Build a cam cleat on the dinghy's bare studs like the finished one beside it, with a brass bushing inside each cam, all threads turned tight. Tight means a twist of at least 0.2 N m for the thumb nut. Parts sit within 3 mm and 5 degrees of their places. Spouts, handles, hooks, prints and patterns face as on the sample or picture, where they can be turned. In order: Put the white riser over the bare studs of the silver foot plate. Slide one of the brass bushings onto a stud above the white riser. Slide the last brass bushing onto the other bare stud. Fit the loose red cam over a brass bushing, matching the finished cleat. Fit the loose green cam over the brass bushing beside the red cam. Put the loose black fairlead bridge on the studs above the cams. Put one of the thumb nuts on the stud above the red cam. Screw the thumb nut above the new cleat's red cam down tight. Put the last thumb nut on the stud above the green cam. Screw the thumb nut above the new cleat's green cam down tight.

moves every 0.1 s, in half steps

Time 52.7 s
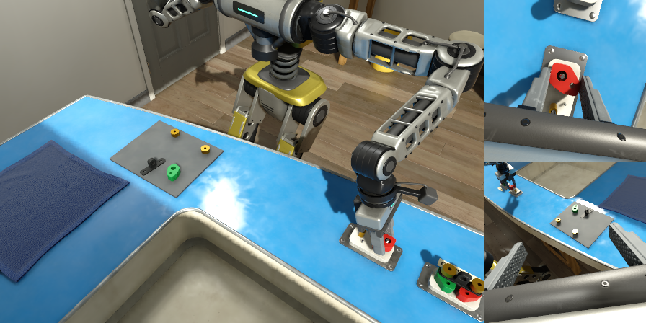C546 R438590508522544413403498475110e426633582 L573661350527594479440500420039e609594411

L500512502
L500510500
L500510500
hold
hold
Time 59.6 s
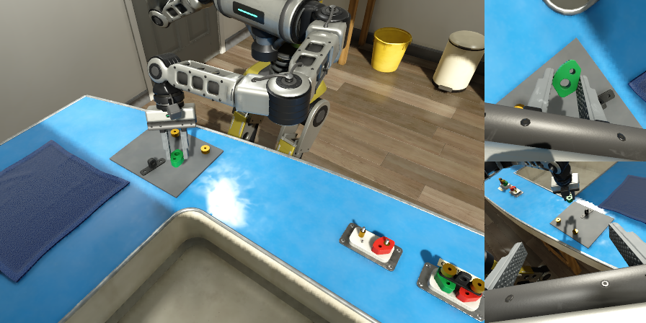C546 R437590508522544413403498475110e426634582 L461650406502594465400500492031e525598394

L591468458e591468470
L595482455500496498500e598486475
L597492455e601494483
L597498455
L597500455500498500500
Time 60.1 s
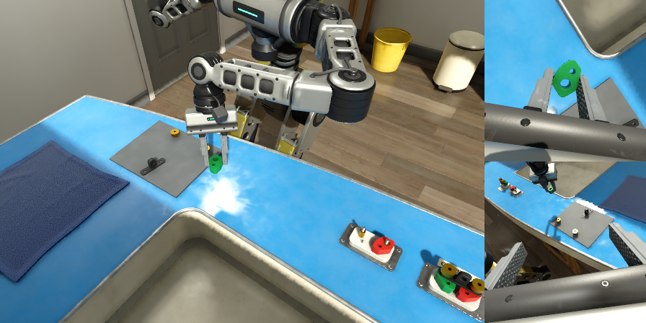C546 R438590508522544413403498475110e426634582 L487645394503593465401500489031e553594388

L597500455502496500500
L597500455
L597500455500496498500
L597500455
L595500455500496500500
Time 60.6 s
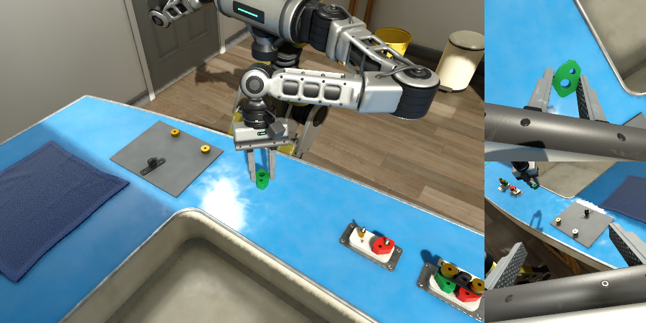C546 R438590508522544413403498475110e426634582 L513645381505594465401500486031e583595393

L595500457
L597500457500498500500
L597502455500498498500
L597504455500496498500
L597508455498496500500
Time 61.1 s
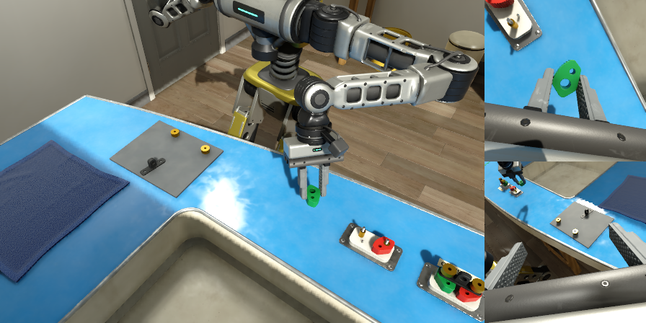C546 R438590508522544413403498475110e426634582 L540645369506594466401500484031e606597408

L595512455498496500500
L591522458
L584530461500498500500e536502544
L565534471500498500500e524504529
L540530481e512502517
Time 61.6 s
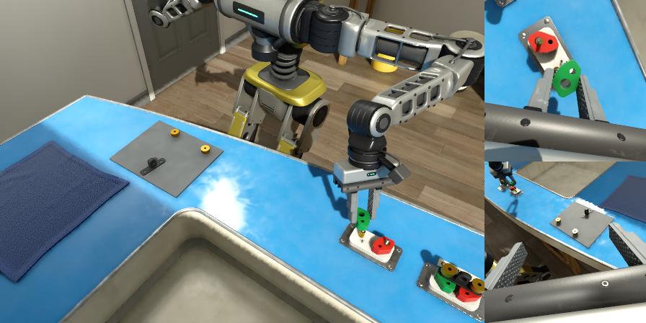C546 R438590508522544413403498475110e426634582 L563652358506594466402500481031e617597421

L517518492e505500505
Le502500500
hold
hold
hold
L500504500
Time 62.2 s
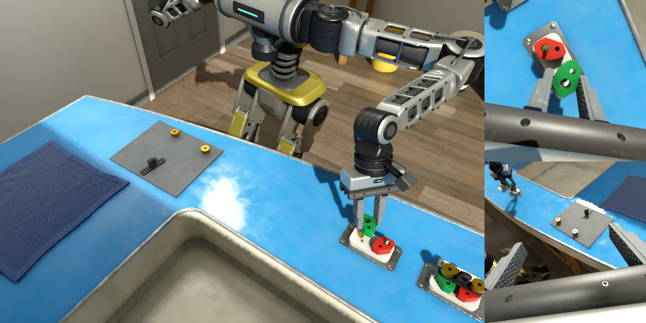C546 R438590508522544413403498475110e426634582 L565654357506594465402500481031e617597422

L500508500
L500512500
L498512500
L498512500
L500510500
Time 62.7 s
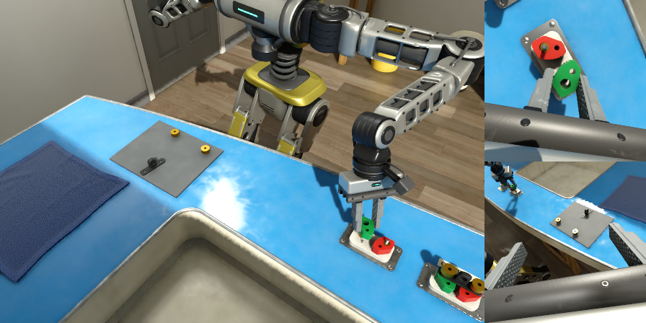C546 R438590508522544413403498475110e426634582 L565657357506594465402500481031e617597421

L502510500
L500512500
L500512500
L500512500
L500510500
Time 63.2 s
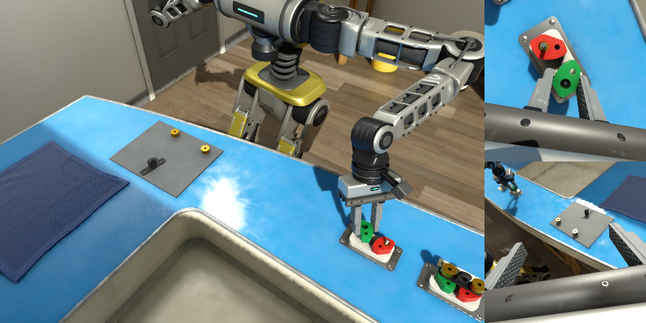C546 R438590508522544413403498475110e426634582 L565660357506594465402500481031e617597421

L500510500
L500512500
L500512500
L500510500
L500508500
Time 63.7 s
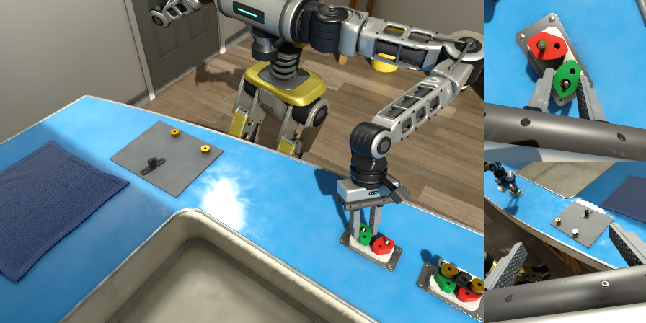C546 R438590508522544413403498475110e426634582 L565663357506594465402500481031e617597421

hold
hold
L500500500
hold
L500500500500500500510
L500500500500500500508
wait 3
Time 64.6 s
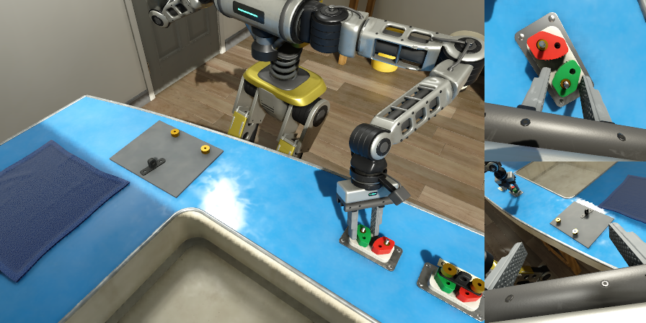C546 R438590508522544413403498475110e426634582 L565664357506594465402500481039e616597420

hold
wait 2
L500476500
L498452500500500500483
L489438506502504500500
L471438512502510502500
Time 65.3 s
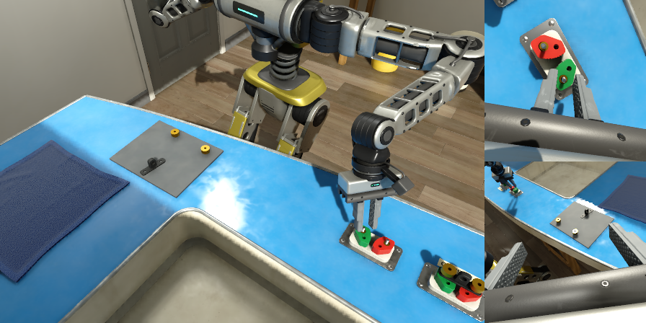C546 R438590508522544413403498475110e426634582 L564655358506594466402500482022e617596421

L441448526503516504500
L416462537503520504500
L401476543505522505500
L397488546505524505500
L397496548503524508500
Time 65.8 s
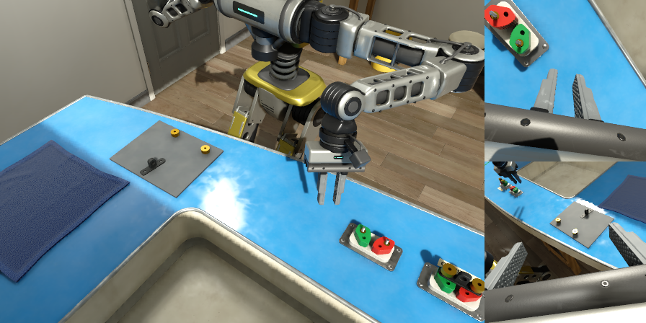C546 R438590508522544413403498475110e426634582 L545646366497595468400496498022e611596413

L397498548501522508500
L397500546501522506500
L395500546501522506500e437500448
Re502500498 L397500546501522506500e429494449
L397500546501522504500e421494452
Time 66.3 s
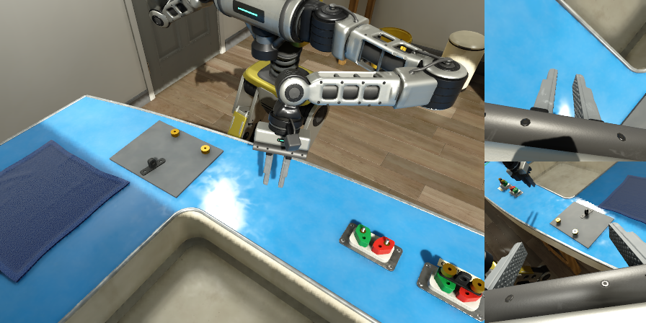C546 R438590508522544413403498475110e426634581 L514646381484594471403490522022e595596399

L397500546499522504500e411496455
L399500548498522502500e404498460
L399498546498522500500e399498465
Re502502498 L399500546496522501500e394494474
L399500546496520499500
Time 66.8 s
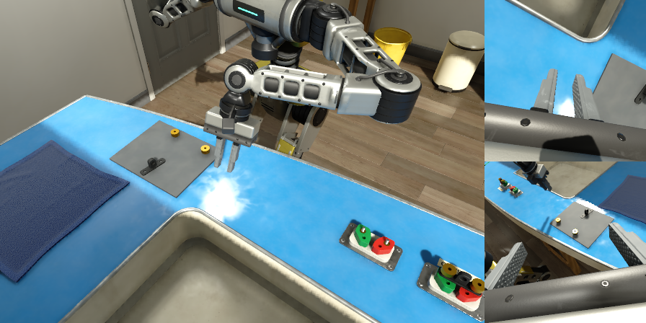C546 R438590508522544413403498475110e426634581 L486646393478594473410490541022e568595389

L399500546496520499500
L399500546496520497500
L401504547496520497500
L401508547496520497500e393498518
L401514545496520497500e398498526
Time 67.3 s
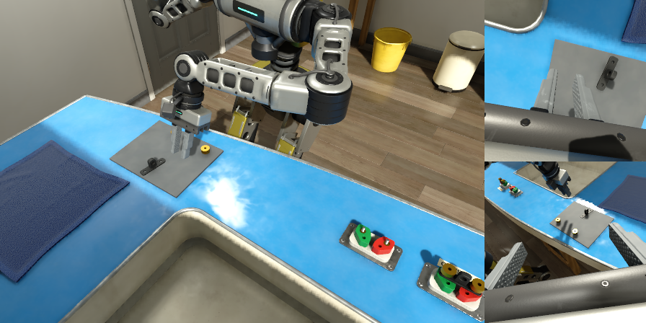C546 R438590508522544413403498475110e426634581 L459647406476594474418496558022e537595390

L405524543494522497500e402504533
L412534540494520499500
L435538531498516500500
L460534517498510500500
L483522506498506500500
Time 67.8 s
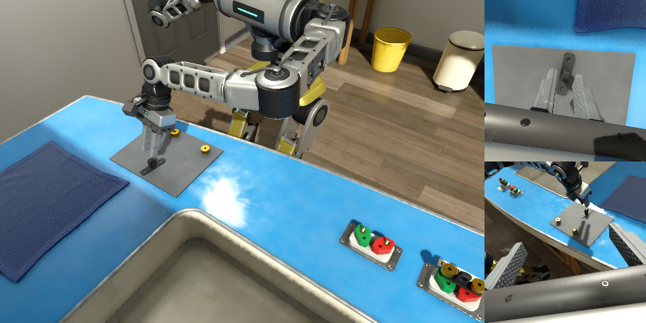C546 R438590508522544413403498475110e426634581 L439655415474593474428500570022e517598398

hold
hold
hold
L500500500
hold
L500506500
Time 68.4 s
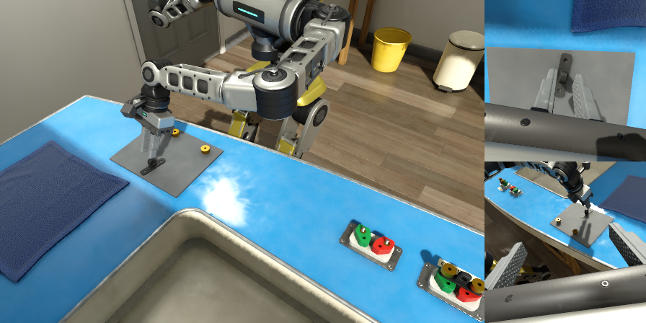C546 R438590508522544413403498475110e426634581 L438656415474593474429500571022e517599398

L500518500
L500530498
L500536498
L500532500
L500526502
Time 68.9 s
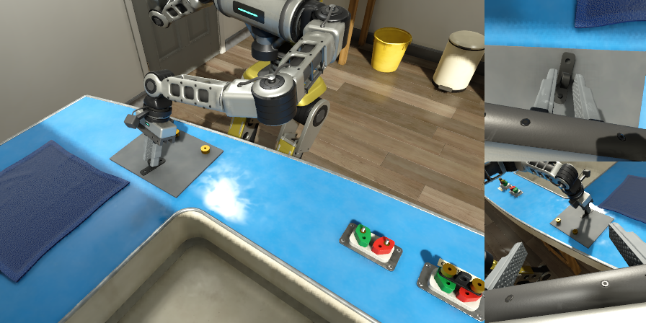C546 R438590508522544413403498475110e426634581 L438663415474593474429500571022e517602398

L500516500
hold
hold
L500500500500498500478
hold
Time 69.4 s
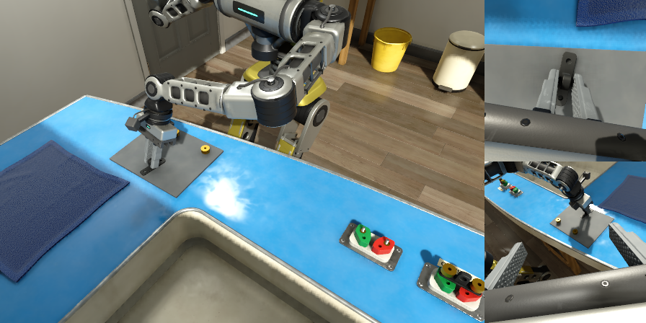C546 R438590508522544413403498475110e426634581 L438665415474593474429500570019e517604399

hold
hold
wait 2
L500476502
L504450499502498500500
L521428489504486499500
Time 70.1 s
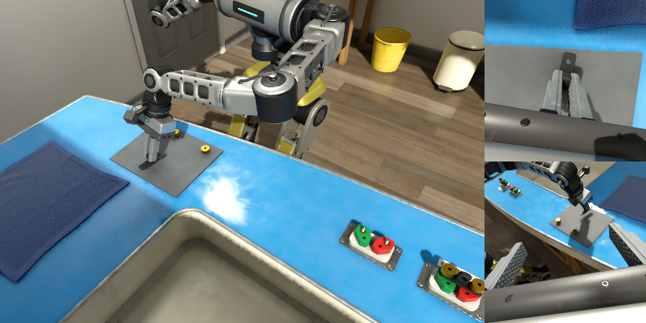C546 R438590508522544413403498475110e426634581 L439658415475593474428499569010e517601398

L542422480508472497500
L567432469510466497500
L588454460508464497500
L601474452508464497500e585484469
L605486452508464497500e587490474
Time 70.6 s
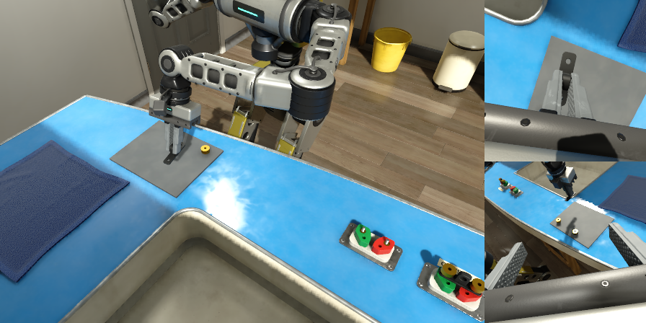C546 R438590508522544413403498475110e426634581 L460644405484595475409496542010e533594391

L605494452505464495500e588494480
L605500452505462495500
L604500450506462497500
L605502452504464497500
L605502452501464496500
